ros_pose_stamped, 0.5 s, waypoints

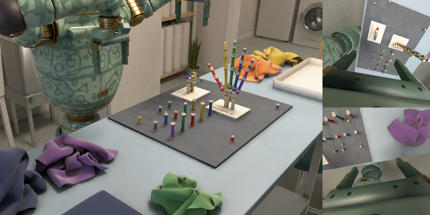R 380 -156 1040, 0 0 -100, 0 -100 0, 110. L 423 223 1132, 1 -1 -100, 100 1 1, 110. Base. Camera 1150 -885 1391, -55 71 -43, 78 62 2
right_pose: {position: {x: 0.3803, y: -0.1558, z: 1.0402}, orientation: {x: 1.000, y: 0.000, z: 0.000, w: 0.000}}
right_gripper: {position: 0.1100}
left_pose: {position: {x: 0.4227, y: 0.2226, z: 1.1321}, orientation: {x: 0.702, y: 0.712, z: 0.000, w: 0.008}}
left_gripper: {position: 0.1100}
base: {forward: 0.0000, left: 0.0000, turn_left: 0.000}

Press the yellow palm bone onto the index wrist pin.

right_pose: {position: {x: 0.3808, y: -0.1563, z: 1.0399}, orientation: {x: 1.000, y: 0.000, z: 0.000, w: 0.000}}
left_pose: {position: {x: 0.4232, y: 0.2221, z: 1.1320}, orientation: {x: 0.702, y: 0.712, z: 0.000, w: 0.008}}
base: {forward: -0.0337, left: -0.1060, turn_left: -0.034}
